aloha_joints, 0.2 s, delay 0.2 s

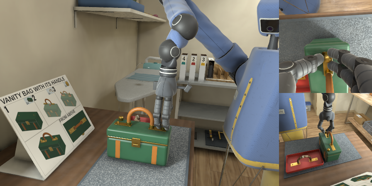R joints 131 -3 -101 112 -61 33 133, 486 253 163, 0 1 -100, 24 97 1, 7, tips 0 -15 176, 15 13 178, -15 15 178. Torso joints 488. Camera 497 1051 496, 10 -96 -27, -99 -12 5
[2.293, -0.050, -1.757, 1.949, -1.061, 0.579, 2.327, 0.04, 0.000, -0.015, 0.176, 0.015, 0.013, 0.178, -0.015, 0.015, 0.178, 0.488]

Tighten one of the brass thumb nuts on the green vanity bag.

[2.262, -0.045, -1.724, 1.949, -1.106, 0.562, 2.685, 0.03, 0.000, -0.015, 0.176, 0.015, 0.014, 0.177, -0.015, 0.016, 0.178, 0.488]
